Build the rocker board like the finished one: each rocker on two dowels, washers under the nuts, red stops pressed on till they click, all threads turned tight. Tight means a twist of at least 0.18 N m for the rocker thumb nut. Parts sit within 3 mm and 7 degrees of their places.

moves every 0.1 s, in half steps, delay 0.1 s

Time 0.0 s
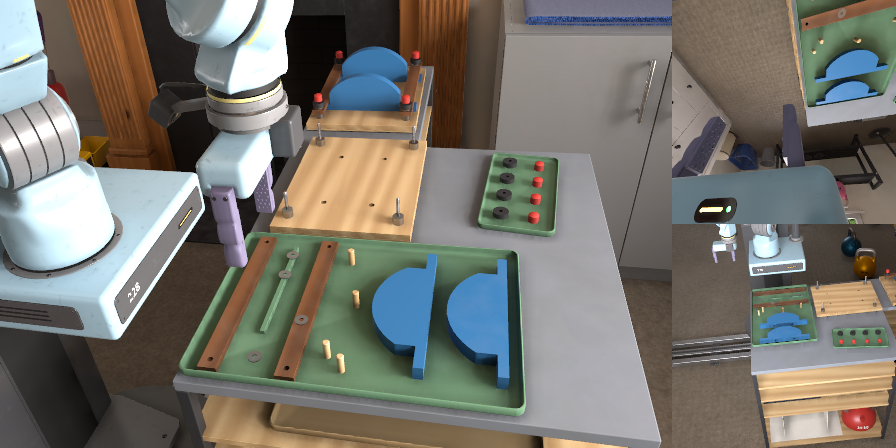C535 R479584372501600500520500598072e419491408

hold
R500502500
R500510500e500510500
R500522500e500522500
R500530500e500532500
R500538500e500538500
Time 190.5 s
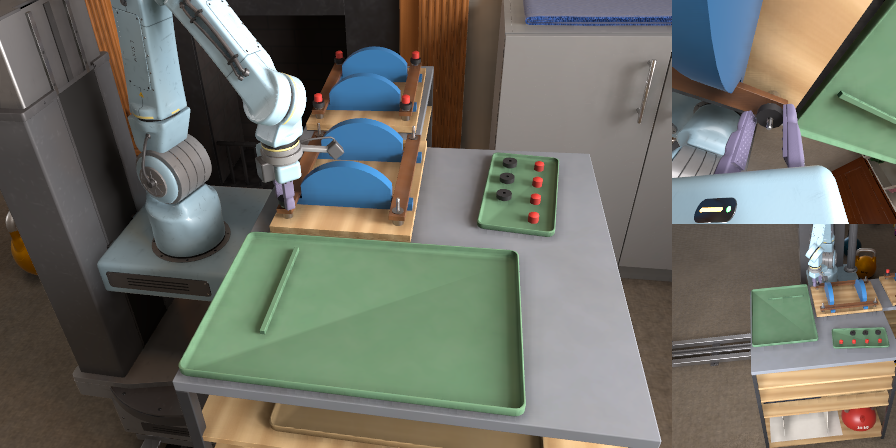C535 R470652478501600500546500411033e417550511

R512426498
R526420500500496500503
R542436504500480500503
R553460508500462500500
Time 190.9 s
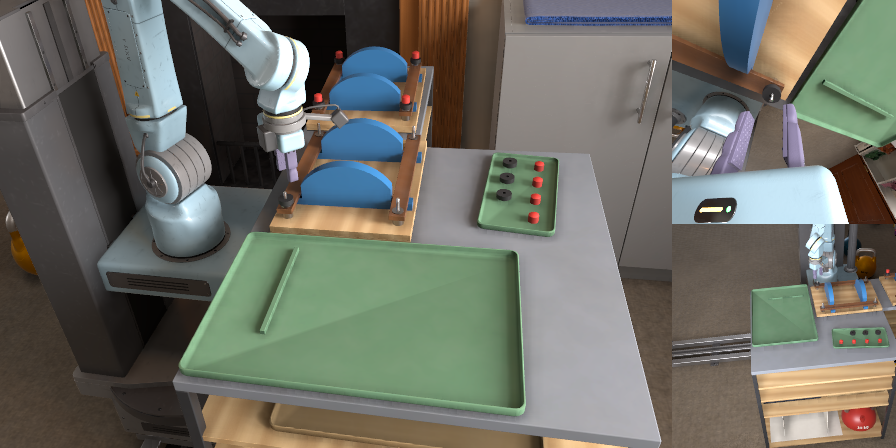C535 R474636477501600500548499413036e411550515

R567484510500440500500
R575498513498424500500
R591508517498414500500
R602510521500410500500
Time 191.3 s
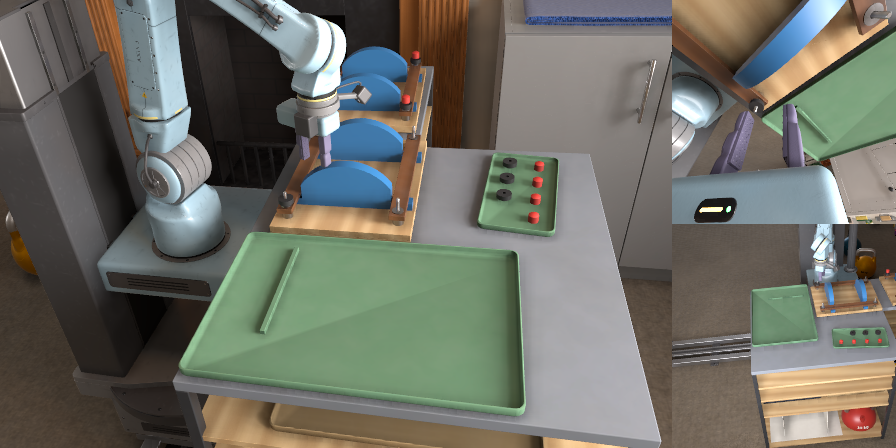C535 R490633480501600500584499446036e419550512

R606512521500412502500
R608512522500412500500
R608514522500412500500
R608512522500410500500
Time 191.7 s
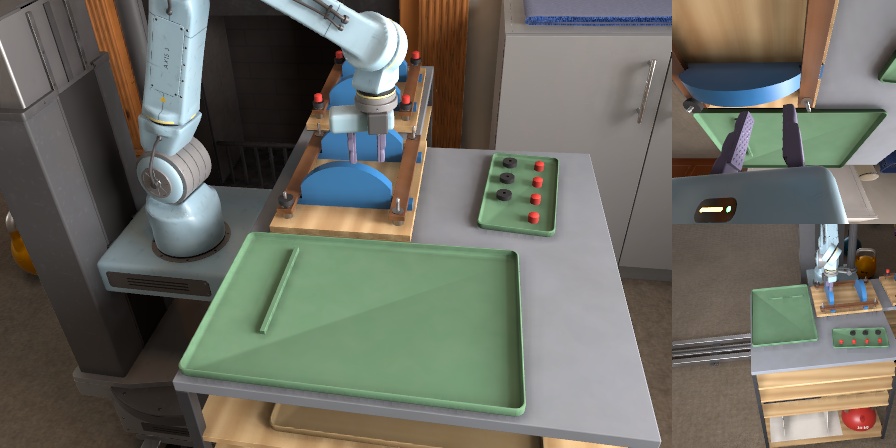C535 R513635485500600500599500510036e438554506

R608512522500410498500
R608512522500410498500
R608512522500412500500
R606512521500412500500
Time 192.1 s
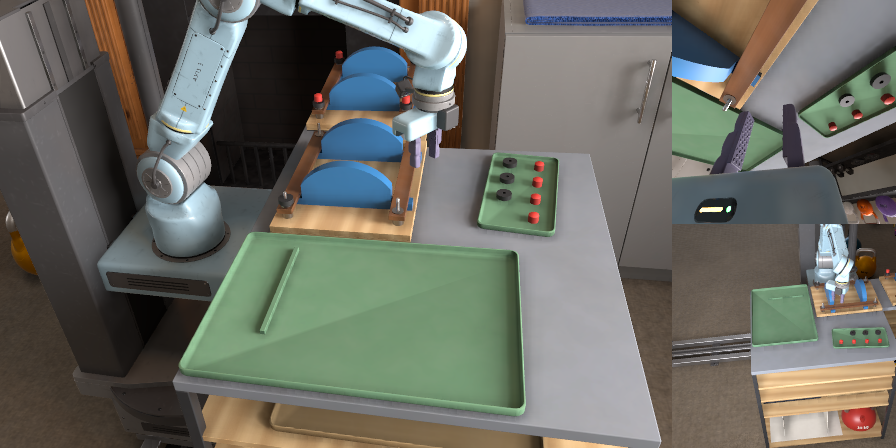C535 R537638490500600500570500571036e457562500

R598512518500412498500
R587512514500416498500
R565514511500426498500
R545518508500438500500
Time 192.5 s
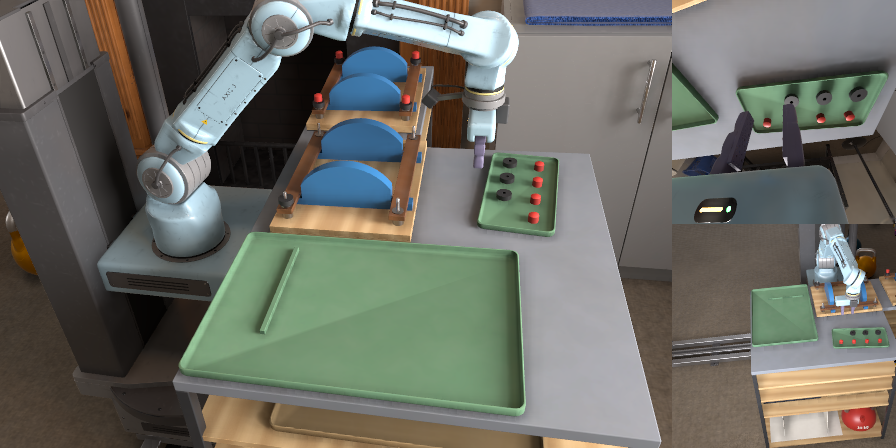C535 R557641494500600500513500599036e475576497

R535524507498464500500
R535534507500488498500
R527542506500498498500
R520546503e521526491
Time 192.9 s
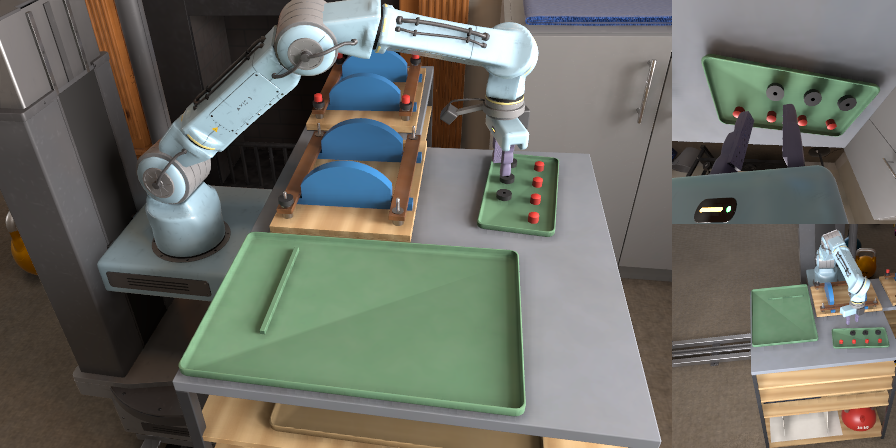C535 R565647495500600500490500599036e484584496

R510546501
R504538499
R502522502
R500508500
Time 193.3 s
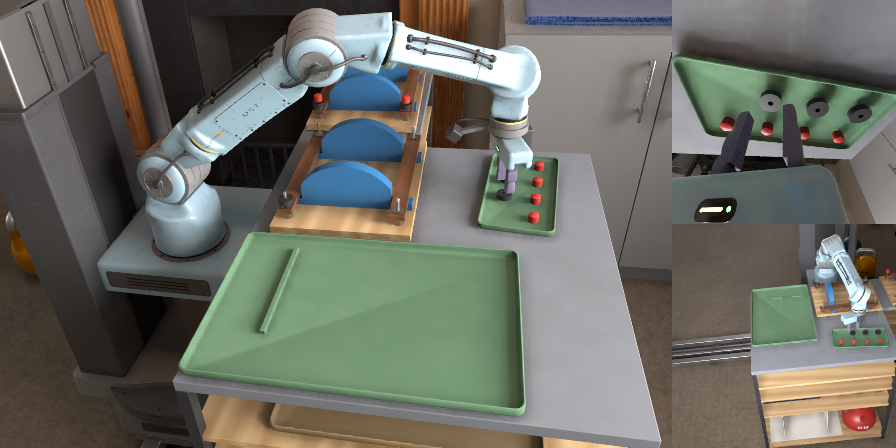C535 R567656496500600500490500600036e487588494

hold
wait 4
R500502500
R500506500
R500512500
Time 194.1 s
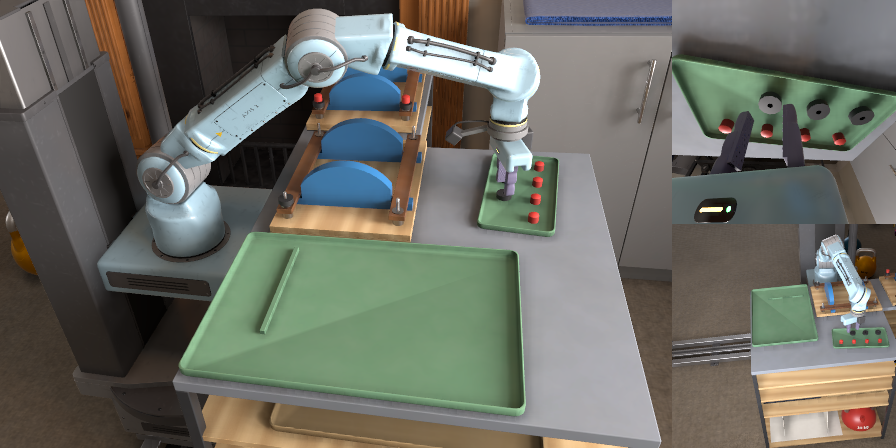C535 R567656496501600500490500600036e487589494

R500518498
R501522496
R501522496
R501514496
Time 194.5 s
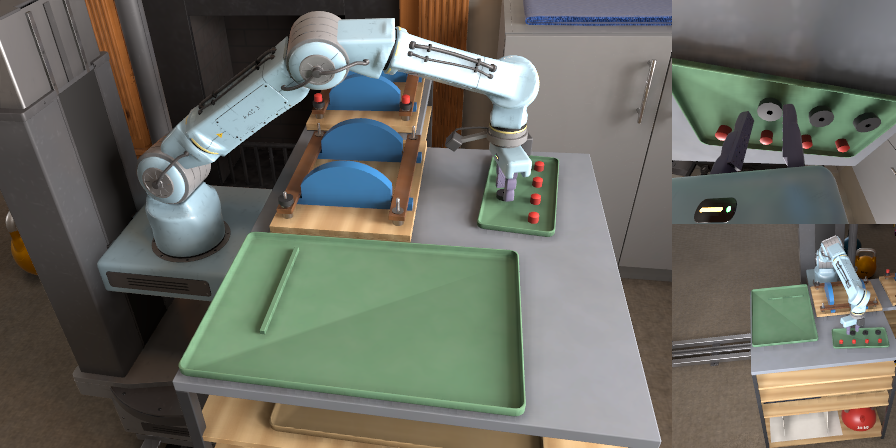C535 R567660495501600500490500600036e488590494

hold
R500502498
R500502500500500500464
hold
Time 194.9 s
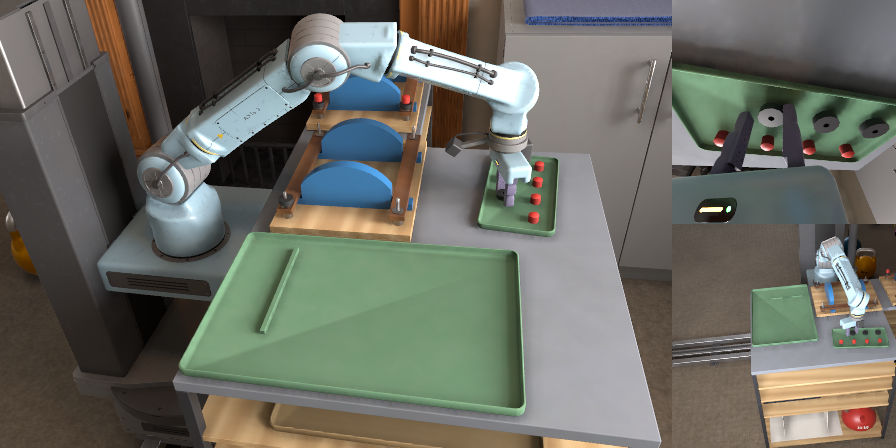C535 R568662495501600500490500600036e489590493

hold
hold
hold
hold
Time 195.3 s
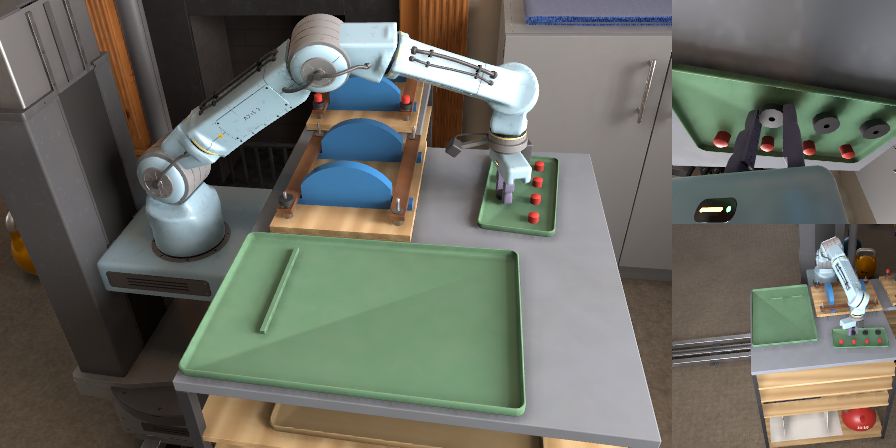C535 R568662495501600500490500600025e489590493

hold
hold
R498482500
R490466497500498500500
R469466488500484500500
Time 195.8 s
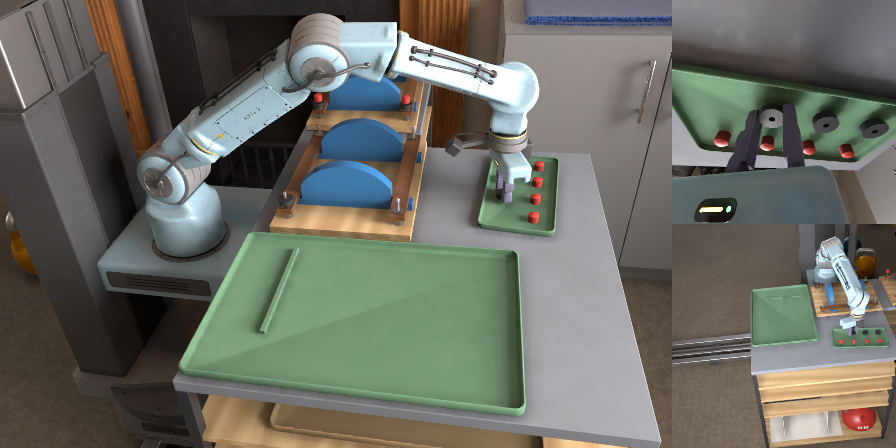C535 R567661495500600500490500600025e488590493

R446472480500466500500
R423470473500454500500
R406468466500446500500
R398466461500442500500
